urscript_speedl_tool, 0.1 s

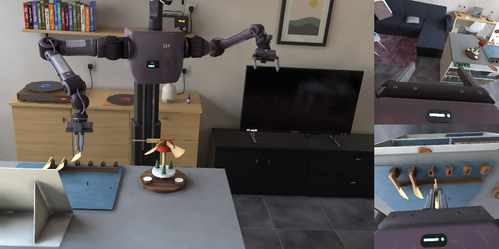R -442 751 1584, 4 93 -36, 100 0 9, 7. L 445 434 2033, -1 53 -85, -100 -5 -2, 110. Base. Camera 855, 2 36 93, 100 -5 0

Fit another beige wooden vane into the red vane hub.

speedl(in_tool([-0.125, 0.177, -0.144, -0.25, -0.01, -0.62]), a=5) # right
rq_move(255) # right
speedl(in_tool([0.000, 0.000, 0.000, 0.00, 0.00, 0.00]), a=5) # left
rq_move(0) # left
set_base([0.000, 0.000, 0.00])
